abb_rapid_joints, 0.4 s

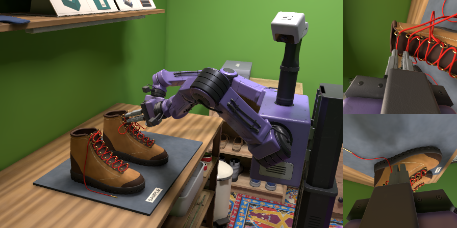R joints 104 30 82 77 -37 -78 164, 597 -32 121, 8 52 -85, -99 16 0, 4. L joints 142 25 43 116 -118 -67 43, 620 113 196, 94 4 -34, -34 -1 -94, 12. Torso joints 602. Base. Camera 58 1267 671, 30 -89 -34, -94 -33 4
T_ROB_R: MoveAbsJ [103.9,29.6,82.0,77.1,-37.1,-77.9,163.9], vmax, fine, tool0;
T_ROB_R: g_MoveTo 3.8;
T_ROB_L: MoveAbsJ [141.6,24.8,43.3,115.7,-117.9,-66.8,42.8], vmax, fine, tool0;
T_ROB_L: g_MoveTo 12.1;
Set_torso [602.3];
Set_base [0.0,0.0,0.0];

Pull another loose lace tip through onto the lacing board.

T_ROB_R: MoveAbsJ [117.3,34.1,56.4,86.1,-35.9,-68.4,165.5], vmax, fine, tool0;
T_ROB_R: g_MoveTo 6.0;
T_ROB_L: MoveAbsJ [141.6,24.8,43.3,115.7,-117.8,-66.8,42.8], vmax, fine, tool0;
